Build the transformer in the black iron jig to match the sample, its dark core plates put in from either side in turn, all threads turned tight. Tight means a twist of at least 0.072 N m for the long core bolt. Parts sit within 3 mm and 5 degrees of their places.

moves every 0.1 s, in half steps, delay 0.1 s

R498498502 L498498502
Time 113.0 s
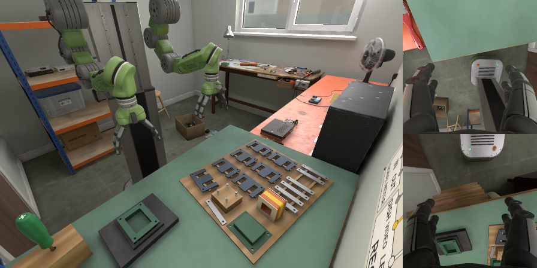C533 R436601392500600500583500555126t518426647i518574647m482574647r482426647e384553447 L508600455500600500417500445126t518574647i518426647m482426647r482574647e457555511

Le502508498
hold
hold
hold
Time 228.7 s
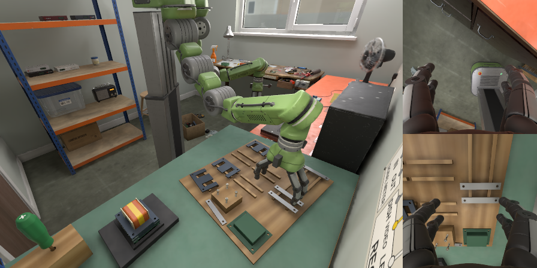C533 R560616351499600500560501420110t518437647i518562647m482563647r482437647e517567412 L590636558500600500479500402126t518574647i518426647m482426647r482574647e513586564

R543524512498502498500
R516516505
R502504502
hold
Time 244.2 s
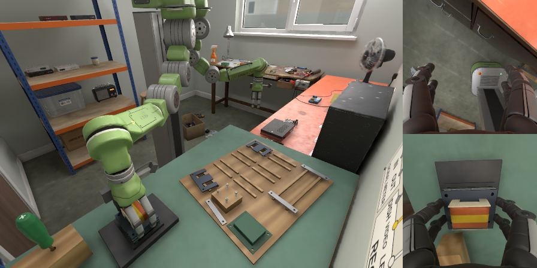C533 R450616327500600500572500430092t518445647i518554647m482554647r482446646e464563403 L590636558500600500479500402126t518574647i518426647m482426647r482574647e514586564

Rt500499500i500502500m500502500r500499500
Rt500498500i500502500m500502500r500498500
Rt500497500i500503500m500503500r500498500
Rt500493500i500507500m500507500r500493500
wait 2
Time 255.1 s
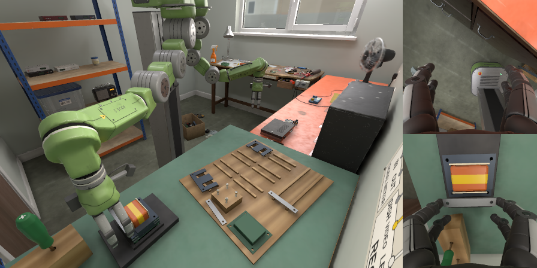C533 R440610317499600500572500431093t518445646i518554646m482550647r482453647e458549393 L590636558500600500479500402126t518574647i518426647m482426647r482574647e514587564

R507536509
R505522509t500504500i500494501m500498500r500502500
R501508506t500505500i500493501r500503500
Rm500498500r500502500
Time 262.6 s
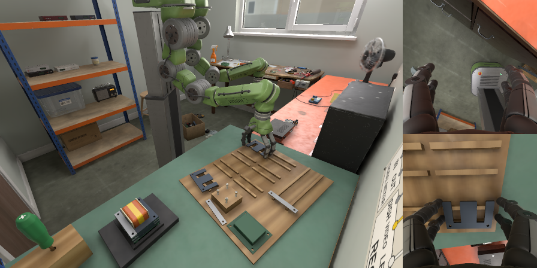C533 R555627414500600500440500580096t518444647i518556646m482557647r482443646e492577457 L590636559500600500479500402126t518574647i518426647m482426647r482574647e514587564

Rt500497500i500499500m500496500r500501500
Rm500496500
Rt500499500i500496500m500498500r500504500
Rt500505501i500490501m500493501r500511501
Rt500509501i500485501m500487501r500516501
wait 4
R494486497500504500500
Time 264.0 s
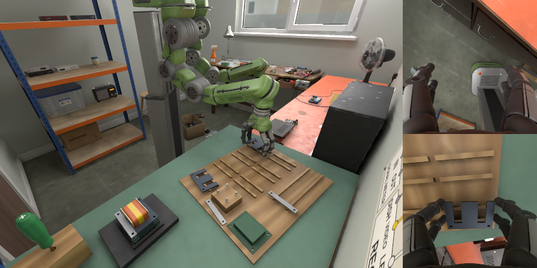C533 R552622412500600500448500585091t518446647i518553647m482553647r482446646e491575457 L590636559500600500479500402126t518574647i518426647m482426647r482574647e514587564

R403478419500570500500
R401480417500574500500
R401480417498574502500
R401480417498574502500
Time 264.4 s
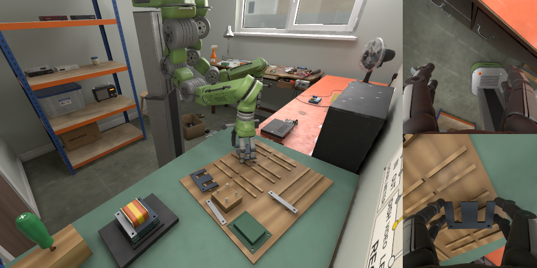C533 R532617395501600501496499600091t518446647i518553647m482553647r482446646e486574454 L589636559500600500479500402126t518574647i518426647m482426647r482574647e514587564

R401480417500574502500
R401480417500574502500
R399480417498574502500
R399480417498572502500
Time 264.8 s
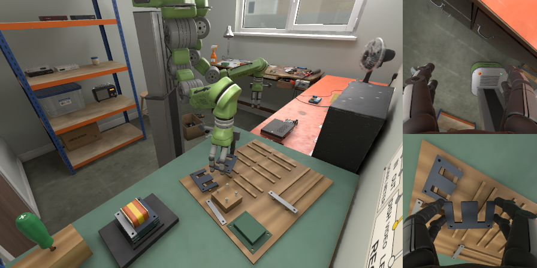C533 R512614377500600501549499587091t518446647i518553647m482553647r482446646e484573446 L590636559500600500479500402126t518574647i518426647m482426647r482574647e514587564

R399478419498572502500
R401478419498574502500e478474434 Le500502500
R401478417498574502500e474472429
R401476417498574500500e471474425
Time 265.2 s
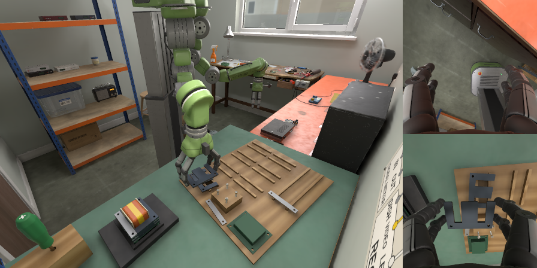C533 R490610359500600501587500550091t518446647i518553647m482553647r482446646e480570432 L590636558500600500479500402126t518574647i518426647m482426647r482574647e514587564

R399476419498574500500 Le498492500
R399476419498572502500
R399478417498574502500
R401478417496574502500
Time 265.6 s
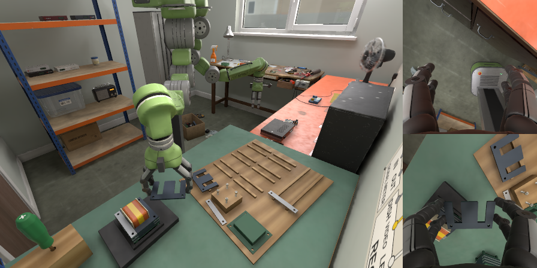C533 R469606342501600501600500497091t518446647i518553647m482553647r482446646e473563415 L590636558500600500479500402126t518574647i518426647m482426647r482574647e514586564

R401478419496572502500
R408496425496568502500
R420528435496560502500
R442548453496542502500
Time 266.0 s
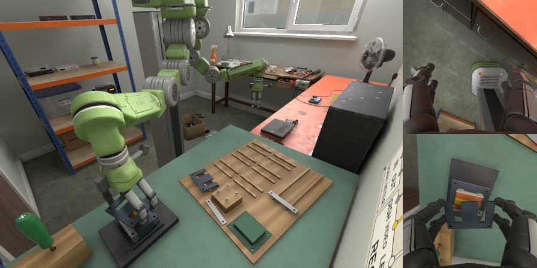C533 R448604324500600502585501447091t518446647i518553647m482553647r482446646e462554398 L590636558500600500479500402126t518574647i518426647m482426647r482574647e514586564

R470550477496522502500
R493538493
R500516500
hold
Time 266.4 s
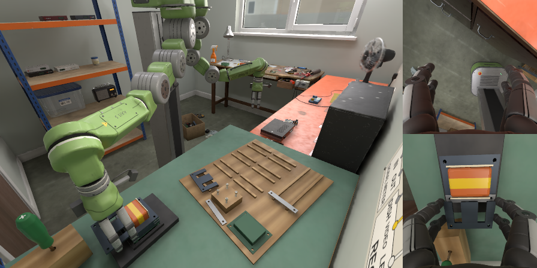C533 R441614318500600502572501431091t518446647i518553647m482553647r482446646e458550392 L589636558500600500479500402126t518574647i518426647m482426647r482574647e514586564

R500498502496500500500
R498498502
hold
R502496504
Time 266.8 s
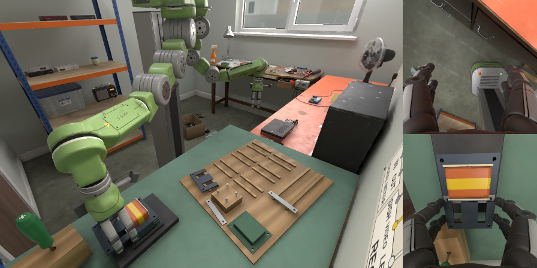C533 R441615317500600500572500431091t518446647i518553647m482553647r482446646e458551393 L590636559500600500479500402126t518574647i518426647m482426647r482574647e514586564

R505496509
R507496513
R509498515
R514496519500498500500
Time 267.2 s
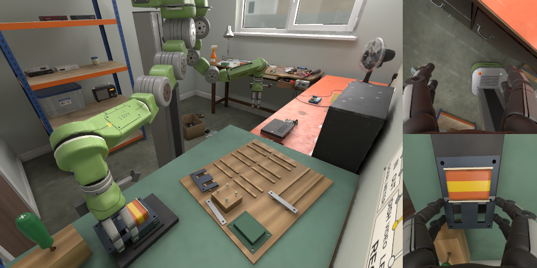C533 R442615318500600499572500431091t518446647i518553647m482553647r482446646e459553394 L590636558500600500479500402126t518574647i518426647m482426647r482574647e514586564

R520496526
R525498530
R529498535
R527498533
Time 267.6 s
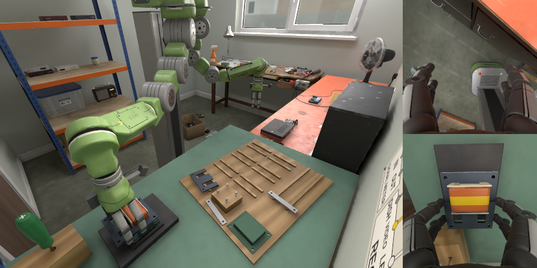C533 R446614323500600499573499431091t518446647i518553647m482553647r482446646e461560399 L590636558500600500479500402126t518574647i518426647m482426647r482574647e514586564

R520498526
R511500517
R503502508
R500504504
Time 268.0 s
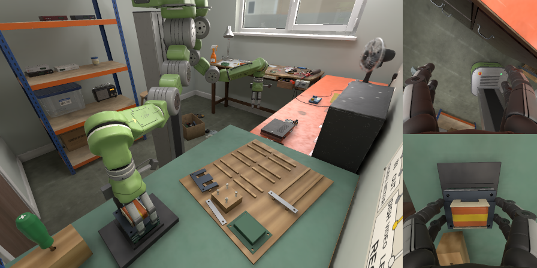C533 R451615328500600499573500431091t518446647i518553647m482553647r482446646e464565404 L590636558500600500479500402126t518574647i518426647m482426647r482574647e514586564

hold
hold
Rt500505500i500490500m500491500r500511500
Rt500502500i500497500m500497500r500504500
Rt500499500i500501500m500501500r500499500
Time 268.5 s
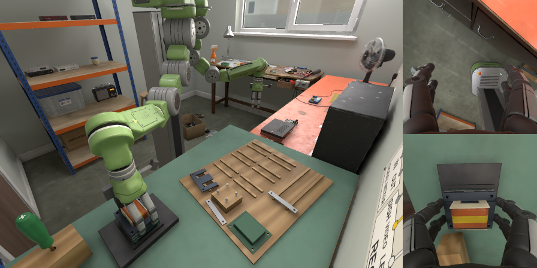C533 R451615328500600499573500431092t518446647i518554646m482553647r482446646e464565404 L590636558500600500479500402126t518574647i518426647m482426647r482574647e514586564

Rt500498500i500501500m500501500r500499500
Rt500498500i500501500m500502500r500498500
Rt500497500i500502500m500502500r500498500
Rt500495500i500506500m500505500r500495500
Rt500494500i500507500m500506500r500493500
Rm500505500r500495500
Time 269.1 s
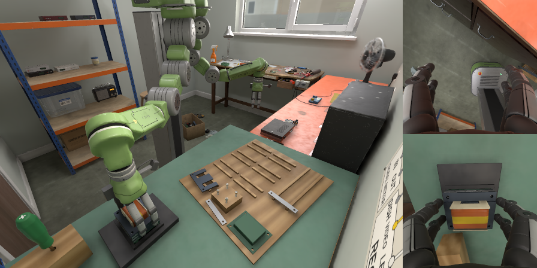C533 R451615328500600500573500431100t518441647i518558646m482557647r482442646e464565404 L590636558500600500479500402126t518574647i518426647m482426647r482574647e514586564

Rm500503500
hold
hold
R500494502
R500472502
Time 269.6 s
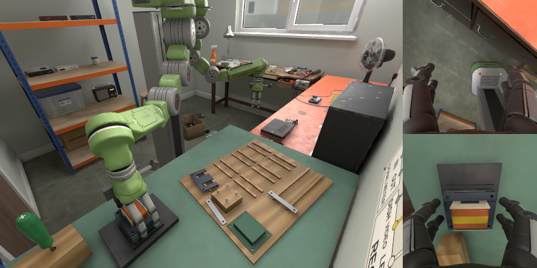C533 R451615328500600500573500431109t518437647i518563646m482562647r482438646e464565404 L590636558500600500479500402126t518574647i518426647m482426647r482574647e514586564

R508450505
R543446510500502500500
R581456517500504500500
R608480522500506500500
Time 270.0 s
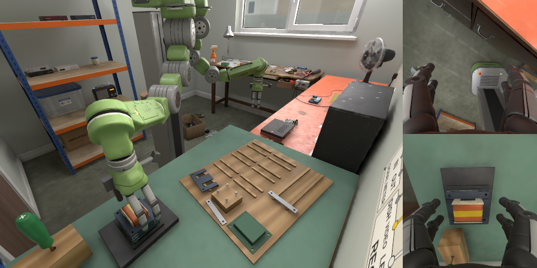C533 R455607329500600499572499431109t518437647i518563646m482562647r482437646e466563404 L589636558500600500479500402126t518574647i518426647m482426647r482574647e514586564

R624502523502506500500
R628514524502506500500
R626516523
R626516525500506498500
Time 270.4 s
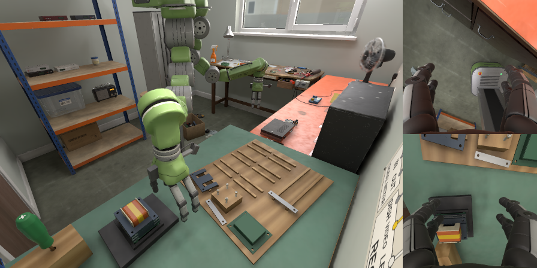C533 R484607334499600499569500428109t518437647i518563646m482562647r482437646e481568408 L590636558500600500479500402126t518574647i518426647m482426647r482574647e514586564

R626514525500506498500
R624514525500506498500
R624514525500506498500
R626514525500506498500
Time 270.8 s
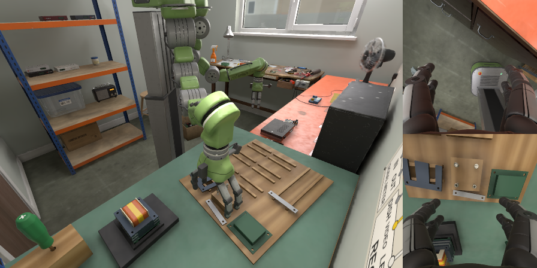C533 R508610338499600500566500425110t518437647i518563646m482562647r482437646e490570410 L590636558500600500479500402126t518574647i518426647m482426647r482574647e514586564

R626512523500504500500
R626514523500504498500
R624514525498506498500
R620512525498506498500
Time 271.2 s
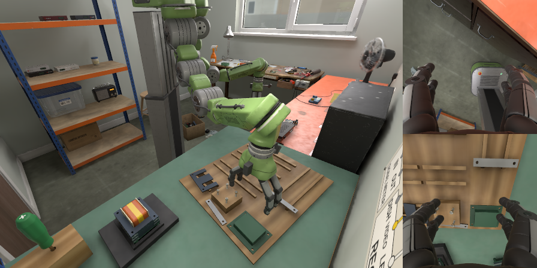C533 R536614342499600501563501422110t518437647i518563646m482562647r482437646e504569410 L590636558500600500479500402126t518574647i518426647m482426647r482574647e514586564

R610512522498504498500
R579518515
R545522510498502498500
R518516506
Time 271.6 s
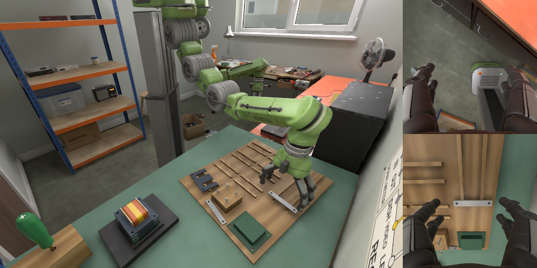C533 R560618347498600500560501420110t518437647i518563646m482562647r482437646e517563410 L590636559500600500479500402126t518574647i518426647m482426647r482574647e513586564

hold
hold
R498496502
Rt500503499i500497500m500498499r500503500
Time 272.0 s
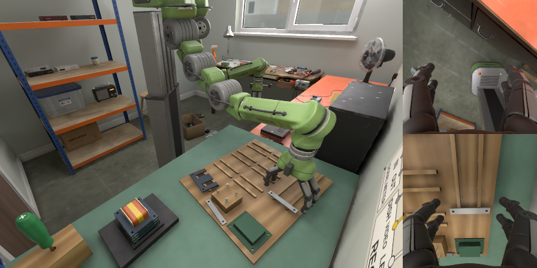C533 R561620347499600500560500420110t518437647i518563646m482562647r482437646e517564410 L590636558500600500479500402126t518574647i518426647m482426647r482574647e513586564

Rt500504500i500495501m500496501r500505501
Rt500507501i500489502m500490502r500511502
Rt500500501i500498500m500498500r500502500
R498500502t500503500i500494500m500494500r500505500
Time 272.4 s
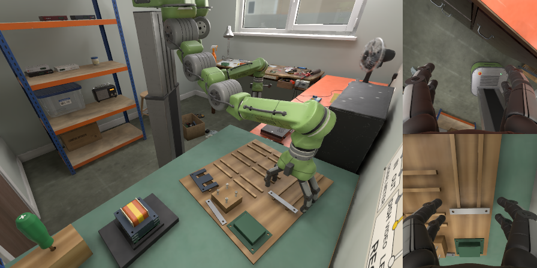C533 R561620347499600500560500420100t518441647i518557647m482558648r482443647e517564410 L590636558500600500479500402126t518574647i518426647m482426647r482574647e513586564

R498514504500500498500t500498499i500505499m500505499r500495499
R500530504t500498499
R500530504m500505499
R500520504
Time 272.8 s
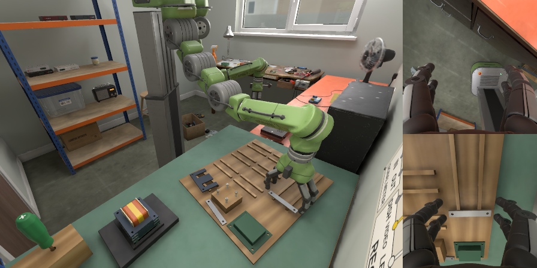C533 R561624347500600500560500420101t518441647i518558647m482558647r482442647e517564410 L590636558500600500479500402126t518574647i518426647m482426647r482574647e513586564

R498510504
hold
hold
R498496502
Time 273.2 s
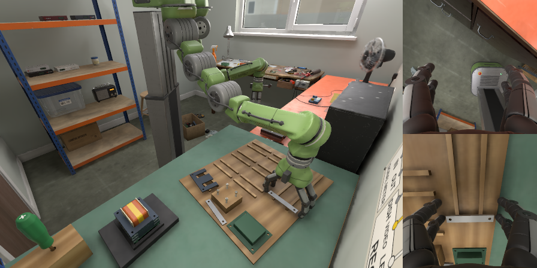C533 R562627347500600500560500420103t518440647i518560647m482560647r482440647e516565411 L590636558500600500479500402126t518574647i518426647m482426647r482574647e513586564

Rt500504500i500497500m500497500r500502500
Rt500506500i500495500m500495500r500504500
Ri500495500m500495500r500505500
Ri500495500m500495500r500505500
Rt500501500i500495500m500495500r500505500
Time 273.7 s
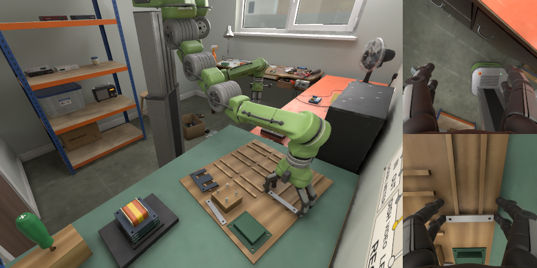C533 R561627347500600500560500420094t518445647i518556647m482556646r482444647e516565411 L590636558500600500479500402126t518574647i518426647m482426647r482574647e513586564

Rt500501500m500499500r500499500
Rt500502500i500498500r500499500
Rt500499500i500497500m500496500r500504500
Rt500503501i500492501m500490501r500510501
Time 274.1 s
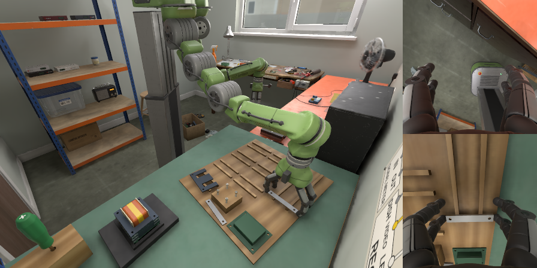C533 R561627347500600500560500420088t518447647i518551647m482555646r482444647e516565411 L590636558500600500479500402126t518574647i518426647m482426647r482574647e513586564

Rt500504501i500491501m500489501r500511501
Rt500504500i500493500
hold
hold
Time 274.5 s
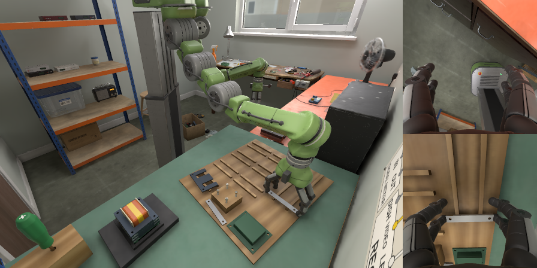C533 R561627347500600500560500420075t518451647i518542647m482553647r482446647e516565411 L590636558500600500479500402126t518574647i518426647m482426647r482574647e513586564

Rt500498500i500509500m500497500r500504500
R498494502r500505500
R498474502m500496500
R492450501r500506500
R466434499m500494500r500507500
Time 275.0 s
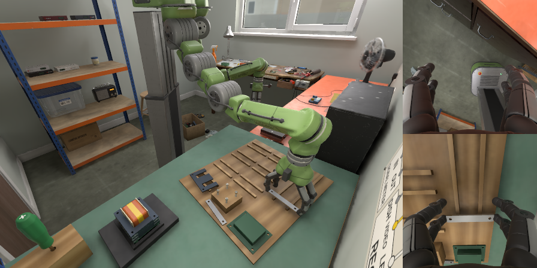C533 R561623347500600500560500420085t518449647i518550647m482554646r482446646e516565411 L590636558500600500479500402126t518574647i518426647m482426647r482574647e513586564

R434432498502498500500
R404452495502496500500m500493500r500507500
R384478492502494500500m500492501r500508501
R377494489502494502500m500491501
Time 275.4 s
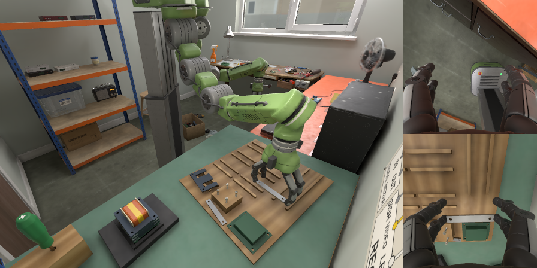C533 R546612346501600500561499421086t518449647i518551647m482554646r482446646e510568411 L590636559500600500479500402126t518574647i518426647m482426647r482574647e513586564

R377496489502494502500r500509501
R376496491502494502500m500490501
R376494491500494502500m500490501r500510500
R376494491500494502500m500489501r500511500
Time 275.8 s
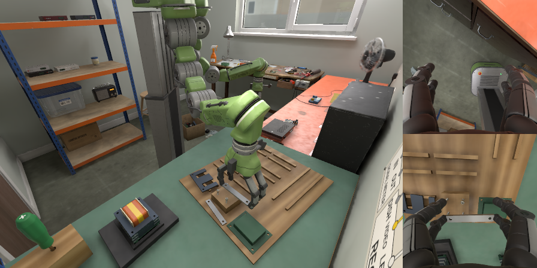C533 R520611343501600500565499424086t518449647i518551647m482554646r482446646e497573413 L590636558500600500479500402126t518574647i518426647m482426647r482574647e514586564

R374496491502494502500
R375496489502496502500m500488500r500511500
R377496489500496502500m500487500r500512500
R378494491500494500500
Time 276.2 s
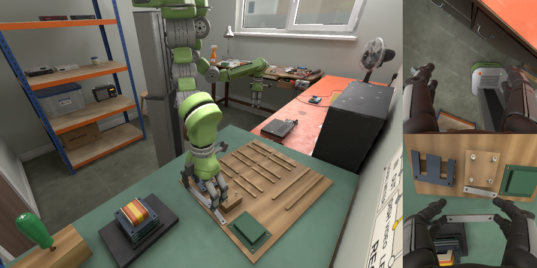C533 R490611340501600500568499427086t518449647i518551647m482554646r482446646e482573413 L590636558500600500479500402126t518574647i518426647m482426647r482574647e514586564

R380494491500494500500m500486500
R384494492500494502500r500513500
R394496492m500486500r500514500
R424508495500498502500m500485500
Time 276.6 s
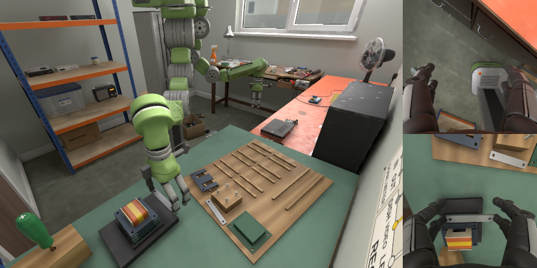C533 R466610338501600500571499430086t518449647i518551647m482553646r482446646e471571411 L590636558500600500479500402126t518574647i518426647m482426647r482574647e514586564

R456516498500498502500r500515501
R482514500
Rm500484500r500516500
Rr500517500
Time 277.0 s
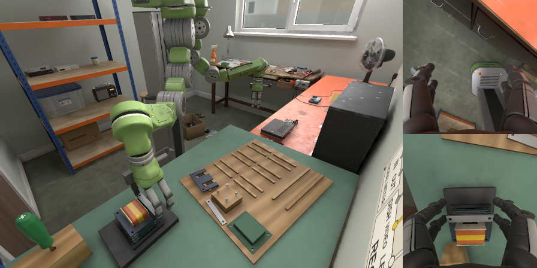C533 R460613337501600501572500430086t518449647i518551647m482553646r482446646e469572411 L590636558500600500479500402126t518574647i518426647m482426647r482574647e514586564

Rm500483500
Rr500518500
hold
R498496504m500482501r500519500
hold
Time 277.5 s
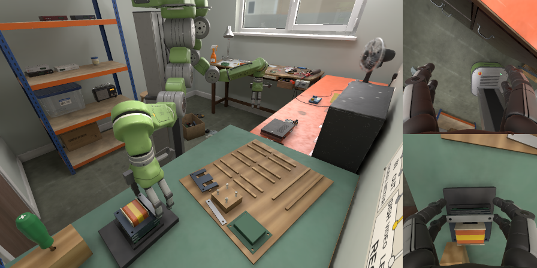C533 R460613338500600500572500430086t518449647i518551647m482553646r482446646e469572411 L590636558500600500479500402126t518574647i518426647m482426647r482574647e514586564

Rm500481501
Rm500481500r500520500
Rm500480500
Rr500521500
R496502500m500480499
R492508495m500479499r500522500
R492510495
